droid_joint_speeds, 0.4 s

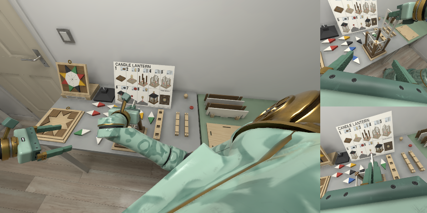R joints 14 -2 -32 105 -12 -118 -78, 469 -187 1086, 60 -60 -53, -71 -70 -1, 2. L joints 43 32 -44 80 -106 77 -87, 505 99 1085, 7 -81 -58, -100 -8 -1, 110. Torso joints 510. Base. Head -38 49. Camera 84 -48 1545, 52 -40 -76, -61 -79 0

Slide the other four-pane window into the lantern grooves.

[-0.01, 0.02, -0.01, -0.03, -0.01, 0.03, 0.03, 1.00, 0.00, 0.00, 0.00, 0.00, 0.00, 0.00, 0.00, 0.00, 0.000, 0.000, 0.000, 0.000, 0.00, 0.00]
